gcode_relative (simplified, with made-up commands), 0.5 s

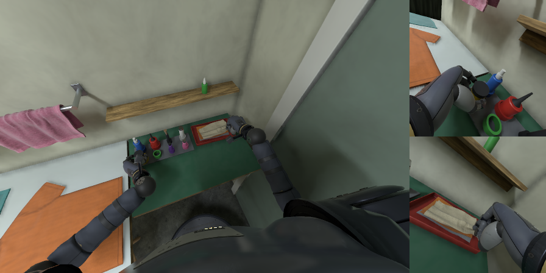R 560 -249 77, 40 10 -91, 91 6 41, 0, tips 21 44 80, 18 48 124, 6 44 74, -10 40 66, -23 39 59. L 508 221 55, 83 -19 -52, -23 -97 0, 24, tips 15 -20 124, 15 -73 125, 6 -45 62, -10 -43 56, -22 -41 51. Base. Camera 122 -17 652, 58 -14 -81, -23 -97 0

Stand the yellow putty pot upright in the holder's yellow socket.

T2 G91 G1 X-0.1 Y-0.3 Z-9.6 A0.0 B0.0 C0.0 S8.7
